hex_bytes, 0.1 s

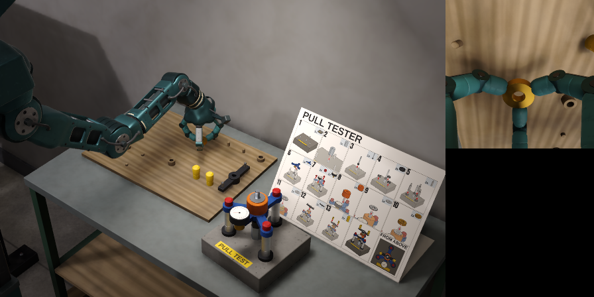R -77 1214 1613, 1 100 0, -88 1 -47, 30, tips 0 -24 135, 20 11 135, -20 11 135. Base. Camera 1271, -1 61 79, 100 1 0

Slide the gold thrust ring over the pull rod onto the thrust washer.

9247B37858047FD898E5E8008008008008008008007F3800800800800
